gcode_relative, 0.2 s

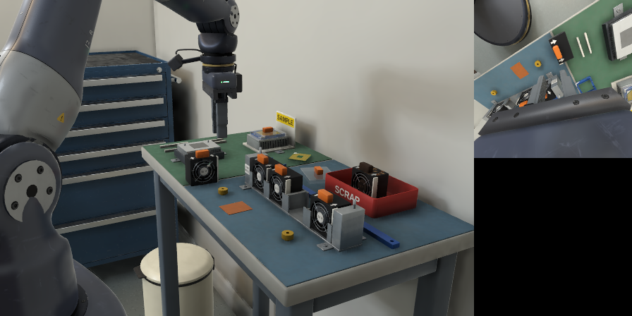R 549 165 123, 0 -1 -100, 51 86 -1, 30. Base. Camera -90 -528 382, 67 67 -32, 71 -71 0

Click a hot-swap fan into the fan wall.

G91 G1 X-10.6 Y21.3 Z-0.8 A-0.1 B-0.2 C6.4 S30.0
